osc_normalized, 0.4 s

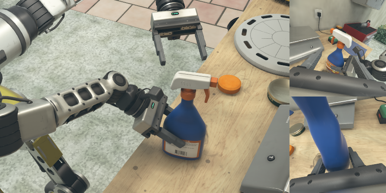R 544 180 76, 78 26 -57, 31 -95 -1, 56. L 494 259 240, 63 -70 -34, -74 -67 0, 88. Camera 772 -346 778, -38 59 -71, 85 53 -1

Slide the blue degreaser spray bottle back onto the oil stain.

[0.004, -0.002, -0.009, -0.006, 0.003, 0.002, -0.75, 0.000, 0.001, 0.000, 0.000, 0.000, 0.000, -0.60]
